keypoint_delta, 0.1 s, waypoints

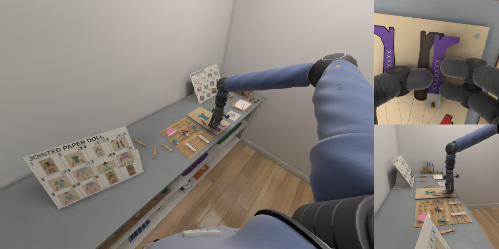R 225 710 711, 0 100 -1, -69 -1 -72, 7, tips 0 -16 159, 15 13 160, -15 14 160. Base. Camera 731, 0 69 72, 100 0 0

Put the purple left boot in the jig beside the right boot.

R511510511496500497506500507t500503498i500499499m500498499 B500500500
